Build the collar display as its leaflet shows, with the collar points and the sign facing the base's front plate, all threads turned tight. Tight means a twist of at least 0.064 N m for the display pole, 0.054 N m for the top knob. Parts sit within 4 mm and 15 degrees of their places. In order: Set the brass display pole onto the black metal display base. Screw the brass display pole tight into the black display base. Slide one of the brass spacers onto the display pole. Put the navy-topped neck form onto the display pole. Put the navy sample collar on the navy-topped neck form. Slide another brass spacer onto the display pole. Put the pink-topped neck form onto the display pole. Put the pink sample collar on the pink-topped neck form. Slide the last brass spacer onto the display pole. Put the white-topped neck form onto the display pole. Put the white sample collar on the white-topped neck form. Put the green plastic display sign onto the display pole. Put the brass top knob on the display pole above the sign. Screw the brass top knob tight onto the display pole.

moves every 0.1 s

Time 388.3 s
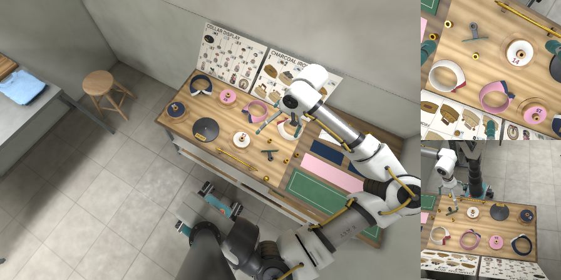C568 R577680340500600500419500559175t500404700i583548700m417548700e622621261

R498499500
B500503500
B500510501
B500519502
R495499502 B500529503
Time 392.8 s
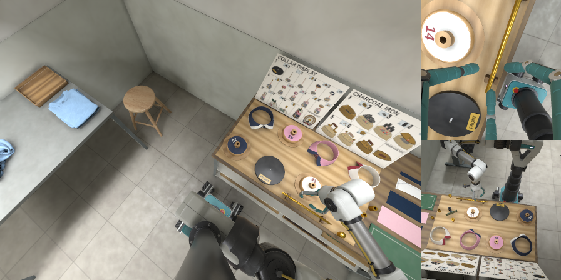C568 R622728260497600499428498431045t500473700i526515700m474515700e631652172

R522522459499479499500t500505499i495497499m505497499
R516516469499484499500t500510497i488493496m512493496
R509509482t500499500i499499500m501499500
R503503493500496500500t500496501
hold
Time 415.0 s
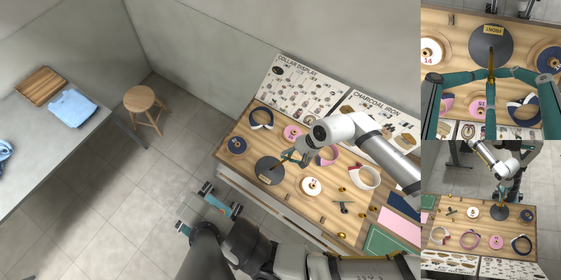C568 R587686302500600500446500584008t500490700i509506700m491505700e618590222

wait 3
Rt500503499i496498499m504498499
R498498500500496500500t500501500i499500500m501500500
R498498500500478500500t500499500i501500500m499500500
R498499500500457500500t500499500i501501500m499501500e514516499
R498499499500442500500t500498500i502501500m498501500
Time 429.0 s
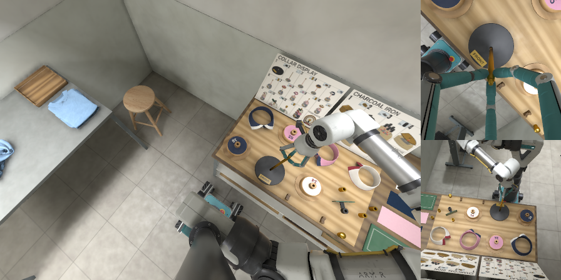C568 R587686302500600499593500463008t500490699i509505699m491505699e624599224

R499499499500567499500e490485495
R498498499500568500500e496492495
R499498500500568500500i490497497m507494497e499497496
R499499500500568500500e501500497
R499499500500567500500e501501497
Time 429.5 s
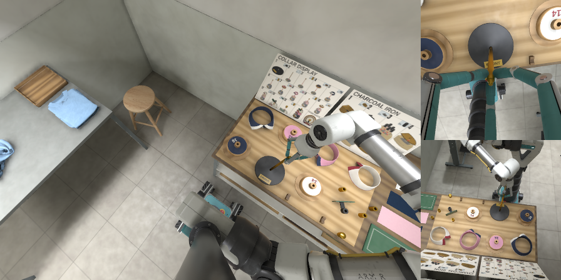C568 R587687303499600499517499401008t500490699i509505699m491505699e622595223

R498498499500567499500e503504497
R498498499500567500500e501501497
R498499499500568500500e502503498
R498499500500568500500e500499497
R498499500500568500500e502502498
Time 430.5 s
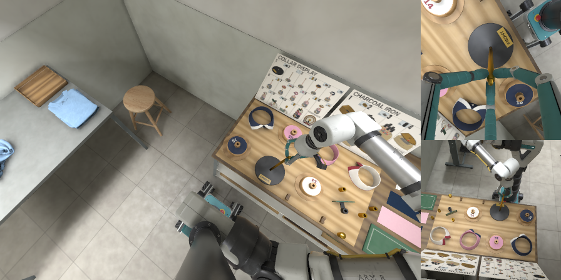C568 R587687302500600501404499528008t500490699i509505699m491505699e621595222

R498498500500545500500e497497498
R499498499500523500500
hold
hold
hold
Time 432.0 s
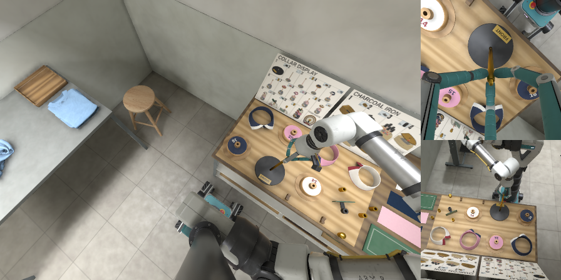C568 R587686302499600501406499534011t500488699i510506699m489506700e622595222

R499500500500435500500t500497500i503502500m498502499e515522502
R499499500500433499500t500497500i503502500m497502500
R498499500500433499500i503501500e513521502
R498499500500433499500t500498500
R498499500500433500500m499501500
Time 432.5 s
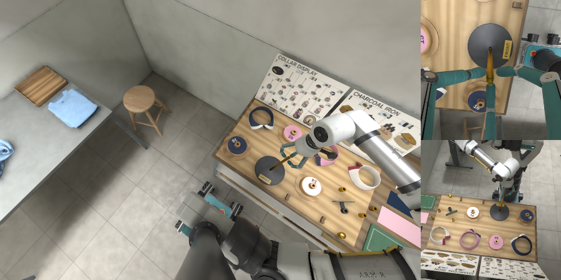C568 R587686302499600500414500449019t500485699i514508699m486508699e627603224

R499499500500433500500t500498500e510518501
R498499500500433500500
R499499500500433500500e510519502
R498499500500432500500
R498499500500432500500
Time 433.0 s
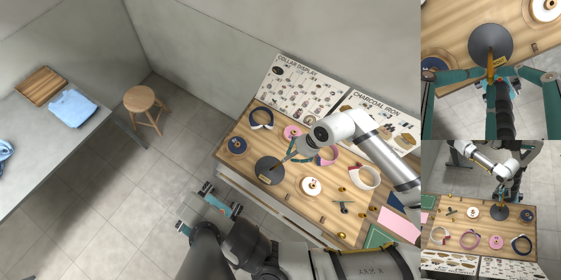C568 R587686302499600499508499400022t500482699i514508699m485509699e630609225

R498499500500433500500e503505498
R498499499500433500500
R498499499500433500500e501501497
R498499499500433500500
R499499500500433500500
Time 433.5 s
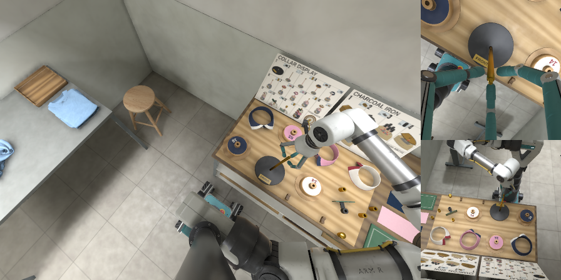C568 R587686302500600499589500454022t500482699i514508699m485509699e630610226

R498499500500433500500e501500496
R499499500500433500500
R498498500501432500500
R498498500500432500500e501500496
R499499500500433500500
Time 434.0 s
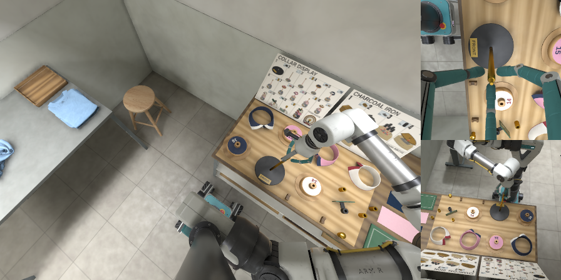C568 R587686302500600500586500551022t500482699i514508699m485509699e631611225

R499499500500433500500e501501497
R498499499500433500500e502503497
R498499499500436500500
R498499500500455500500
hold
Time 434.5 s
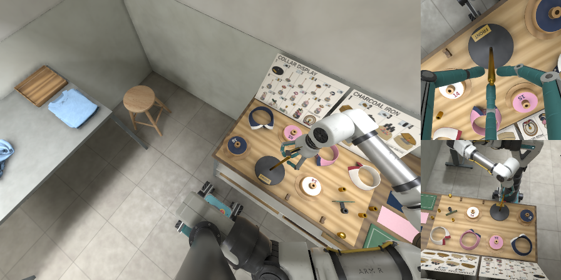C568 R587687302500600500510500600022t500482699i514508699m485509699e631611225

R499499500
hold
hold
Rt500501500i499499500m502499500
Rt500504500i497498500m504498500
Rm504498500
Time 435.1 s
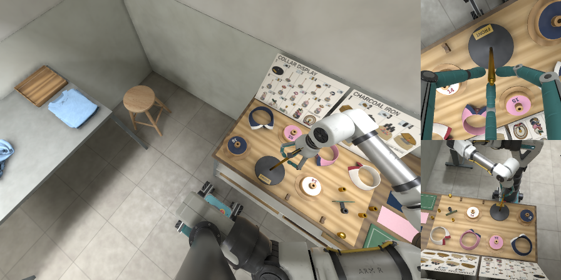C568 R587687302500600500504500600018t500484699i513508699m487508699e631611225

Rt500503500i497498500m504497500
Rt500503500i497498500m504497500
Rt500503500i497498500m504497500
Rt500503501i500500501m501500500
Rt500503501i501501500m500500499
Rt500504500
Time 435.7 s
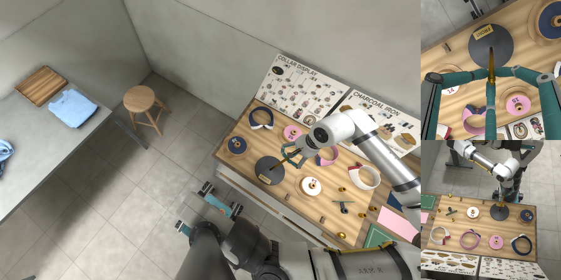C568 R587687302500600500504500600010t500491700i512507700m490506699e631611225

Rt500502499i495497498m506497498
Rt500504498i492495498m509495498
Rt500503498i493496498m508496498
R498499500500503500500
R498499500500522500500t500504498
R498499500500543500500i493498498e497493496
R498499500500559499500t500504499
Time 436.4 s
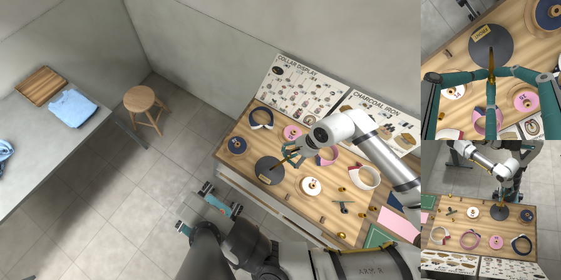C568 R587687302500600500518500598008t500490699i511505700m491505700e630610225

R498499500500565499500m506495498e495489496
R498499500500567500500
R499499500500568500500t500505498i491498497m508494497
R499499500500568500500t500506498i490498497e494487495
R499499500500568500500i489498497
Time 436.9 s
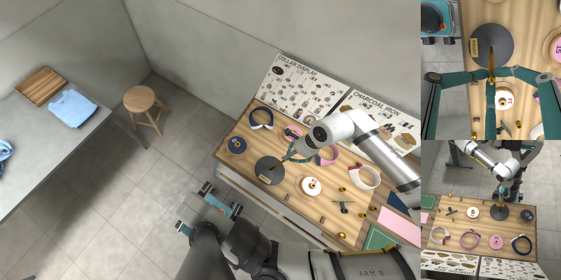C568 R587686302500600500595500531008t500490699i511505700m492504700e627603224

R498499500500567500500
R499499500500567500500e491486495
R499498499500567499500
R499499499500568499500e491486495
R499499499500568499500e497494496
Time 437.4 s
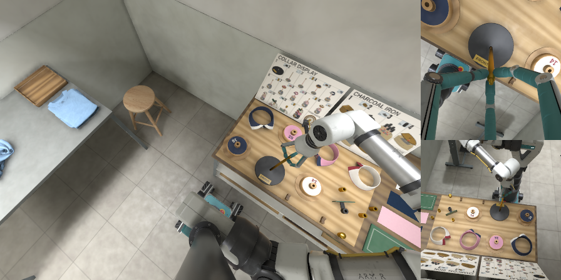C568 R587686302500600499583500444008t500490699i510505700m491504700e622596223

R499499499500568500500e499497496
R499499499500567500500e502502497
R499498499500567500500e499499497
R499499499500567500500e502503498
R499499499500568500500e501501497
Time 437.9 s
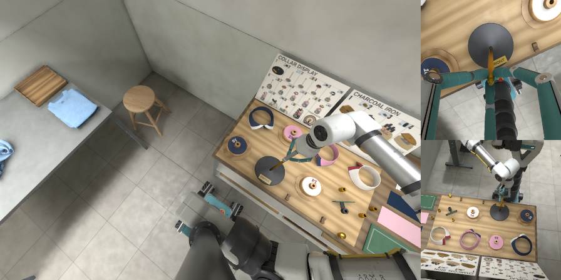C568 R587686302499600500496500400008t500490699i509504700m491504700e622594222

R499499499500568500500e503504498
R498498499500568500500e501501498
R498498499500567500500e502503499
R498498499500567500500e499499498
R498499499500567500500e501501499
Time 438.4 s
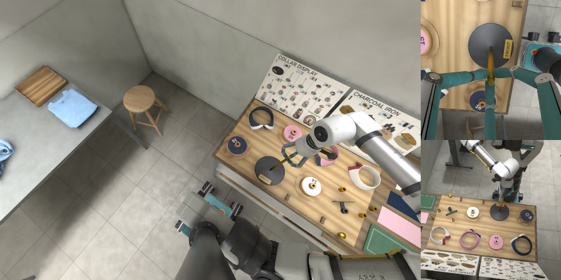C568 R587686302499600500413499451008t500490699i509505700m490504700e622595222

R498499499499568500500e502502499
R498499499499568500500e501501500
R498498499500564500500i492497497m510496496
R498498499500545500500e496495498
hold
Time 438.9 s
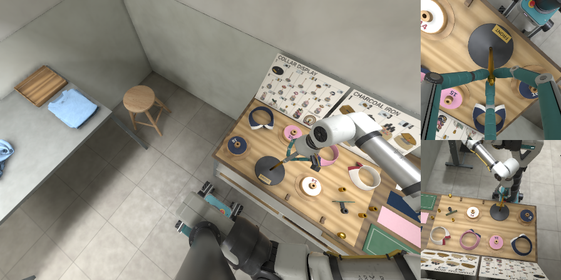C568 R587686302500600501414499550008t500491699i509505700m490504700e620593221

Rt500503499i494498498m508497497
Rt500504499i493498497m509496497
hold
R498499500500500499500t500503499i495498498m507496497
Rt500501499i498499499m502499499
R498499500500496500500t500499500i501500500m499500500
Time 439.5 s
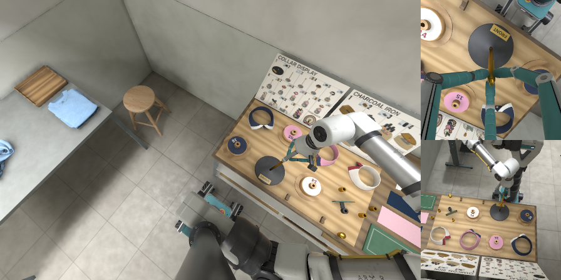C568 R587687302500600500417500556008t500490699i510505699m490505700e620593222

R498499500500478500500t500499500i501501500m499501500
R498499500500457500500t500498500i502501500m499501500e512516499
R498499500500442500500t500498500i502502500m498502500
R498499500500436500500t500495500i504503500m495503500
R499499500500435500500t500495500m496503500e514520501
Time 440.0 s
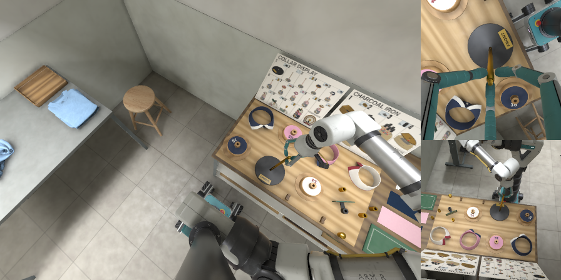C568 R587686302499600500400499509015t500487699i512507700m487506700e623597223

R499499500500434500500
R499499500500434500500m500501499e513521501
R499499499500434500500
R498499500501434500500e510519501
R498499500501434499500
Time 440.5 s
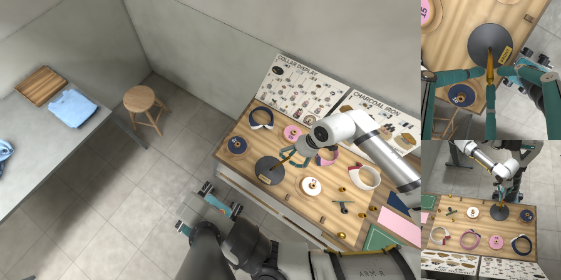C568 R587686302499600500446499416022t500483699i515509700m485509699e628605224

R498499500500434500500e509517502
R498499499500435499500
R498499500500435500500e508516501
R498499500500434500500
R498499500500434500500e503506499
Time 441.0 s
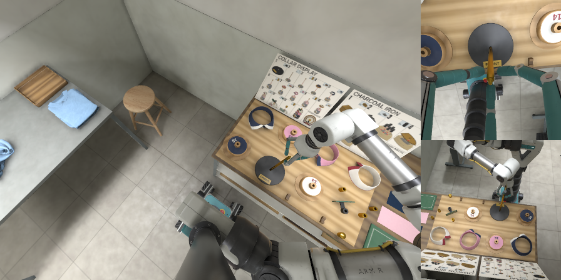C568 R587687302500600500531500405022t500483699i515509700m485509699e631610226

R499499500500434500500
R498499499500434500500e500498496
R498499499500434500500
R498499499500434500500
R498499500500434500500e501501497
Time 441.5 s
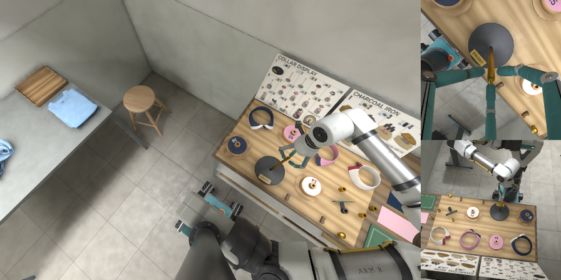C568 R587687302500600499599500484022t500483699i515509700m485509699e631611226

R499499500500435500500
R499498500500435500500
R498498500500434500500e502502496
R499499500500434500500
R498499500500434500500
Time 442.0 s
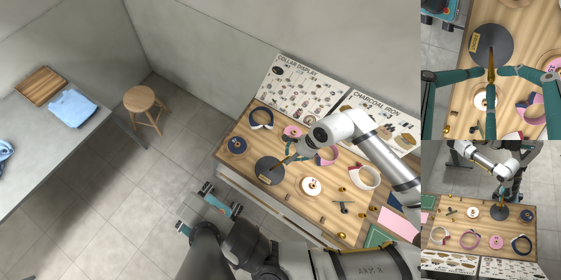C568 R587686302500600500568500574022t500483699i515509700m485509699e630610225

R498499499500434500500
R499499500500434500500e507515500
R499499500500438500500
R499499500500456500500
hold
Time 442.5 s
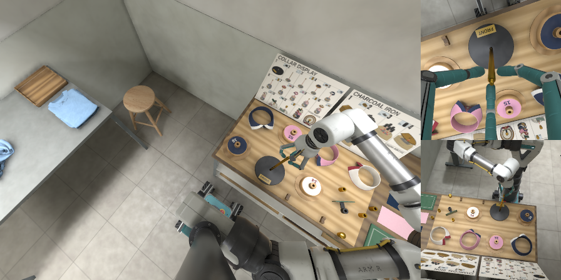C568 R587687302500600500488500599022t500483699i515509700m485509699e632615226

hold
hold
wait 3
R498500500
hold
hold
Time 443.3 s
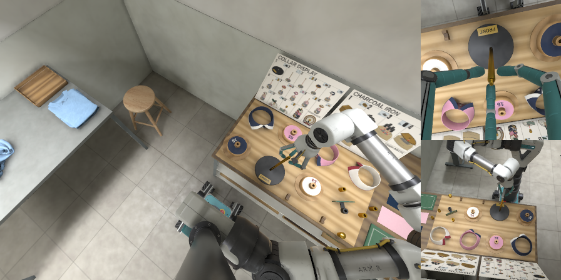C568 R587687302500600500477500597022t500483699i515509700m485509699e632615226

R498499500
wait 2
Rt500504500i496497500m504498500
hold
Rt500504500i496497500
Rt500504500i495497500m504498500
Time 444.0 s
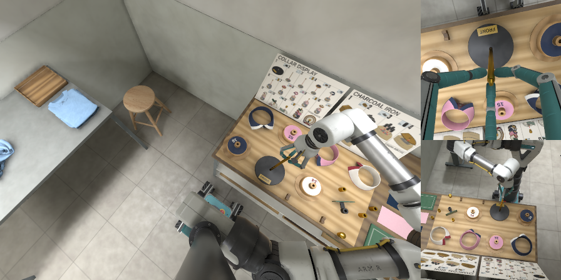C568 R587687302500600500477500597013t500487699i511506700m488507699e632615226

Rt500504500m504498500
Rt500504500i499500500m504498500
Rt500501499i497498498m502499499
Rt500505498i491495496m507496497
Rt500504498i492495497m506496497
hold
R498499499500512500500i493496498m505497498
R498499500500534500500
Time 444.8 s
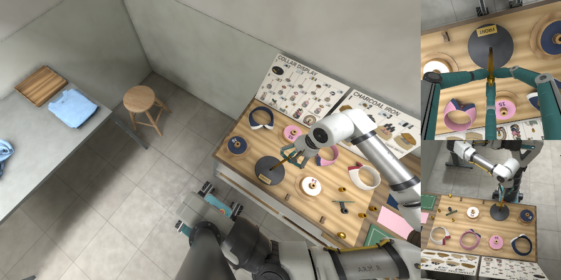C568 R587687302500600500484500599008t500490699i509505700m491506699e632615226

R498499500500554500500e493483494
R498498500500564499500
R499498500500568499500
R499499499500568500500t500504499i491498497m506495498
R499499499500569500500t500505498m507494497e494487494
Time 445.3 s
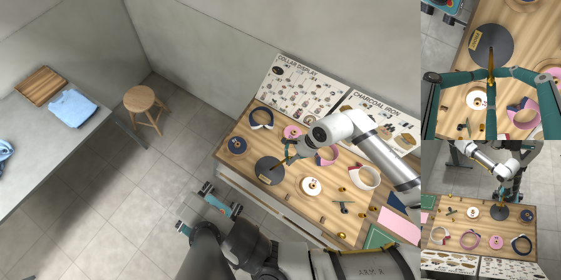C568 R587687302500600500572500570008t500490699i509504700m491506699e629606225

R498499499501569500500t500506498i489497496e497494495
R498499499500569500500
R499499500500569500500m507494497e496492496
R499498499500569500500
R498498499500569500500
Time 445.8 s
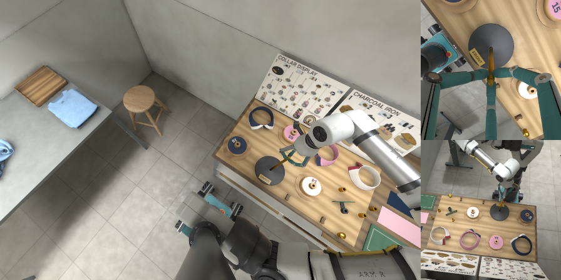C568 R587687302500600500599500484008t500490699i509504700m491506699e626601224

R498499499500568499500e491485496
R498499499500568500500
R498498499500568500500e493489497
R498498499500569500500e498497497
R498499499500569500500e500500498
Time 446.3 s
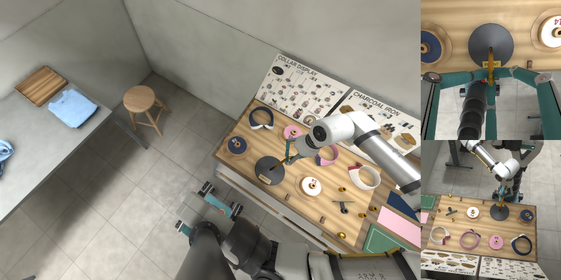C568 R587687302500600500537500407008t500490699i509504699m491506699e622595223

R498499499500569500500e502503498
R498498499500568500500e500500498
R498498499500565500500i489498497m507494497e502503498
R498498500500563500500e501501498
R498498500500562500500e503504499
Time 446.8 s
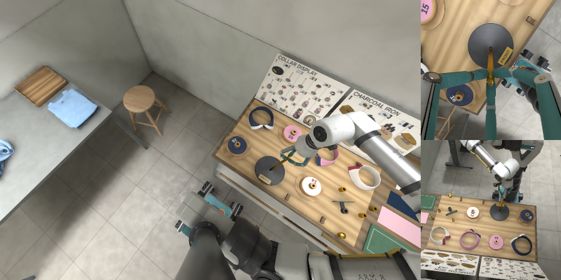C568 R587687302499600500435500424008t500490699i509504700m491506699e622595222

R498498500500562500500e501500498
R498499500500562500500e503503498
R498499500500562500500i489500496m506491496e500500498
R498499500500562500500e500501498
R498498500500551500500i489502497m504488497e502503499
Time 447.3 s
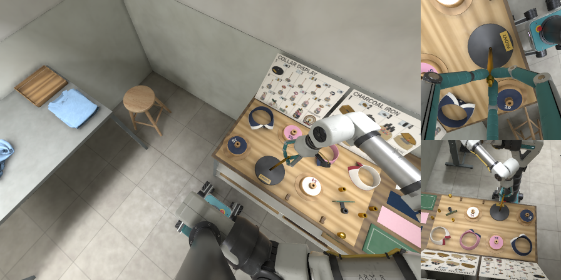C568 R587687302500600500400500507007t500490699i508502699m493508699e621594223

R498498501500531500500
hold
Rt500506498i494497498
hold
Ri496495498m503489497
Rt500504499i498498499m501495499
Rt500501500i500501500m500501500
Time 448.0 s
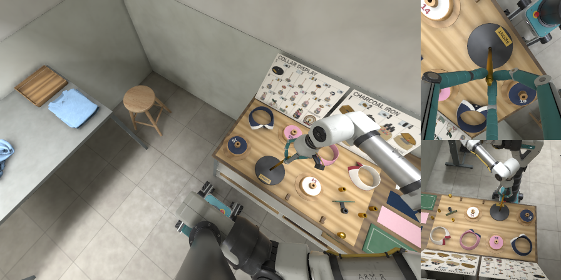C568 R587687303499600500403499525007t500488699i505506699m493507699e622595223

R500499500500489500500t500499500i500501500m499501500
R499499500500471500500t500498500i501501500m498501500e508512499
R499499500500455500500t500498500i501501500m498500500
R499499500500447499500t500497500i502501500m497501500e512518501
R498499500500444499500t500497500i507502500m495501500
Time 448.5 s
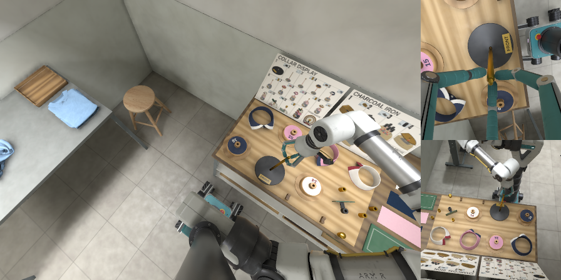C568 R587687303499600500402499481014t500485699i508509699m490509699e624599223

R498499499500444500500i507500500
R498499499500454500500m497500500e509515500
R499499500500472500500t500499500
Rm499499500
hold
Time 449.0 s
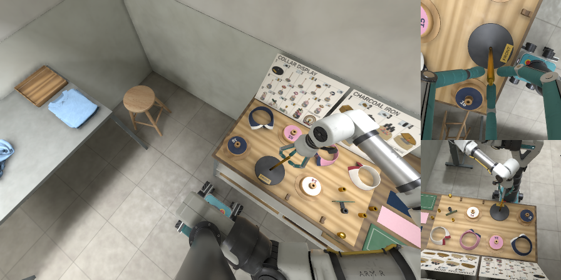C568 R587687303499600500428499430021t500483699i514509699m486509699e627603224

hold
hold
Rt500505500i496497500m503498500
hold
Rt500505500i496497500m504498500
Rt500505500i496497500m504498500
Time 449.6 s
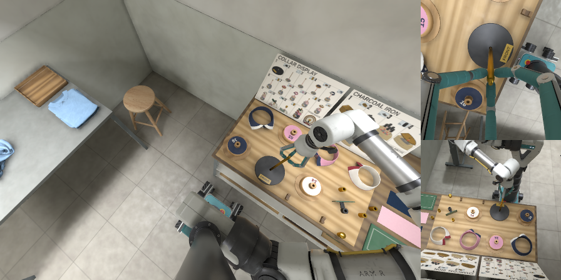C568 R587687303499600500428499430012t500488699i510506700m489506699e627603224

Rt500505500i496497500
Rt500499500i499500500m504498500
Rt500505498i493496497m506497498
Rt500514494i483490492m516490493
Rt500522491i475485487m524486488
Rt500517494i480488491m519489491
Rt500516494i480488491
Rm518488491
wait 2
R498498499500503500500
R498498499500509500500
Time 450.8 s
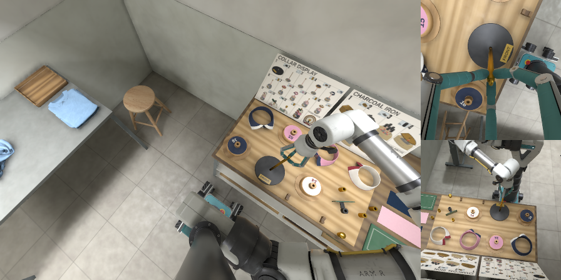C568 R587687303499600500428499431006t500491699i508505699m492505699e627603224

R498498499500515500500
R498498499500518500500
R498498500500519500500t500517494i479488490m519487490
R498498500500519500500t500519492i476487488m522485488
R498498499500519499500t500520492i473486487m523483488e499498497
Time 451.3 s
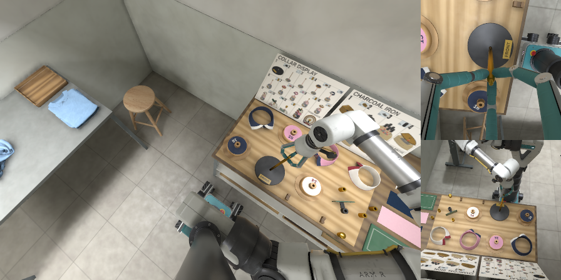C568 R587687303499600500413499451006t500491699i509503699m493506699e626601223

R498498499500519499500t500521492m523483488
R498498499500519500500i471487486m522482487
R498498499500519500500t500522491i469488485m523480486
R498498499500516500500
Ri468489485m522479487
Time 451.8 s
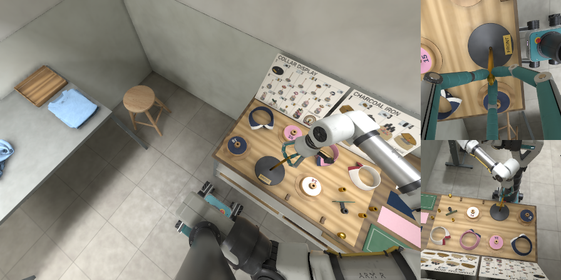C568 R587687302500600500403500477006t500491699i510502699m494507698e624599223

hold
Ri467491485m521478487
hold
Rm520477487
R498498499500503500500
